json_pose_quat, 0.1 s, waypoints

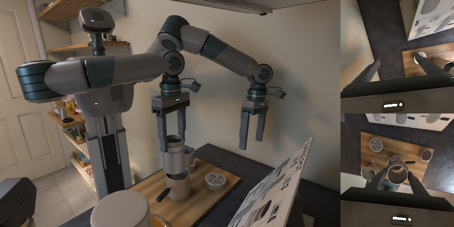R 605 76 215, 0 -1 -100, 27 -96 1, 76. L 682 385 156, 5 -12 -99, 19 -97 12, 128. Camera 1102 -224 509, -82 49 -31, 52 85 -5
{"right": {"position": [0.605, 0.076, 0.215], "rotation": [0.005, 0.991, 0.135, -0.002], "gripper": 0.076}, "left": {"position": [0.682, 0.385, 0.156], "rotation": [0.061, 0.993, 0.097, 0.020], "gripper": 0.128}}

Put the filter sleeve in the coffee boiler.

{"right": {"position": [0.606, 0.088, 0.210], "rotation": [0.001, 0.990, 0.138, -0.001], "gripper": 0.066}, "left": {"position": [0.682, 0.384, 0.156], "rotation": [0.060, 0.994, 0.095, 0.018]}}
